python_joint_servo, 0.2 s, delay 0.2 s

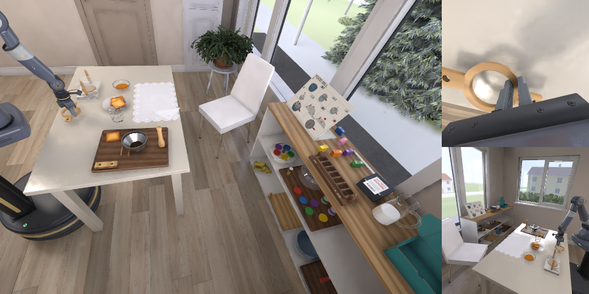R joints 0 46 114 0 20 -4, 393 -1 47, 1 0 -100, 6 -100 0, 12. Torso joints 518. Base. Camera 278 -1300 942, 53 40 -74, 69 -71 11
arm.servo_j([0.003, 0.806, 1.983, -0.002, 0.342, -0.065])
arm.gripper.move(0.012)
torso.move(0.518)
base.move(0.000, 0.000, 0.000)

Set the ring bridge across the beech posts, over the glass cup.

arm.servo_j([-0.055, 0.619, 1.920, -0.001, 0.594, -0.007])
arm.gripper.move(0.007)
